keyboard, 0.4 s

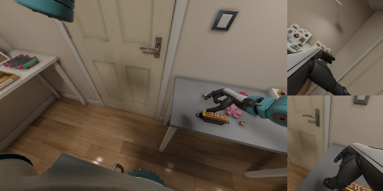R 296 393 278, -53 83 14, 25 0 97, 35, tips 15 12 124, 15 81 125, 6 44 74. L -253 19 390, -9 10 99, 100 0 9, 96, tips 15 12 123, 21 -106 124, 4 -106 125. Base. Camera 561, 0 77 64, 100 0 0

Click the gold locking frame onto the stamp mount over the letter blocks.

esc
